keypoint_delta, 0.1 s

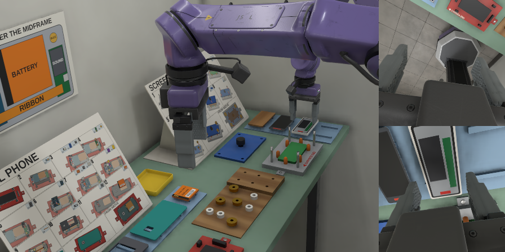R 342 746 1578, 0 100 0, 86 0 -51, 66. L -23 408 777, 0 100 0, 21 0 98, 94. Base. Camera 803, -3 43 90, 100 7 0

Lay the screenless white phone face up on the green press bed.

R502505504500500500500499500 L500500500
